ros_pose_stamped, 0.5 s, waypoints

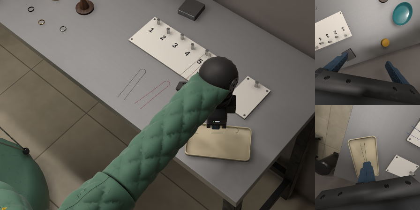R 858 -375 900, 0 0 -100, 32 95 1, 0. L 845 185 1007, 0 0 -100, 0 100 0, 110. Camera 615 -1020 2054, 8 54 -84, 97 -25 -6
right_pose: {position: {x: 0.8577, y: -0.3746, z: 0.8996}, orientation: {x: 0.162, y: 0.987, z: 0.002, w: 0.001}}
right_gripper: {position: 0.0000}
left_pose: {position: {x: 0.8455, y: 0.1852, z: 1.0067}, orientation: {x: 0.000, y: -1.000, z: -0.001, w: 0.001}}
left_gripper: {position: 0.1100}

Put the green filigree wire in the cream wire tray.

right_pose: {position: {x: 0.8611, y: -0.3965, z: 0.8606}, orientation: {x: 0.218, y: 0.976, z: 0.001, w: 0.003}}
right_gripper: {position: 0.0029}
left_pose: {position: {x: 0.8458, y: 0.1853, z: 1.0062}, orientation: {x: 0.000, y: -1.000, z: -0.001, w: 0.000}}
